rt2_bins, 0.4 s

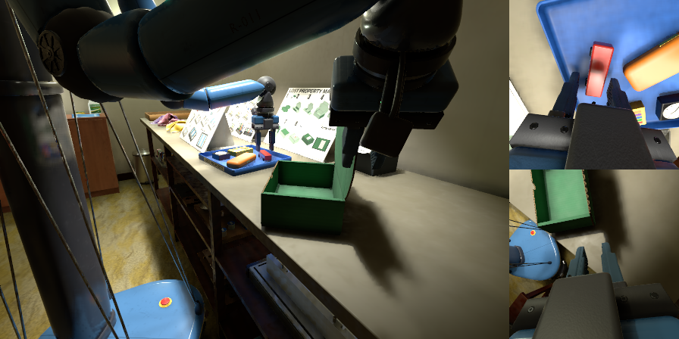R 583 -295 190, 12 60 -79, 98 -20 0, 24. L 466 345 46, 0 0 -100, -95 -31 0, 44. Base. Camera 457 -604 272, -3 95 -32, 100 3 0

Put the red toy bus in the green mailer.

0 128 128 128 128 128 128 190 128 128 109 128 128 128 136 128 128 128
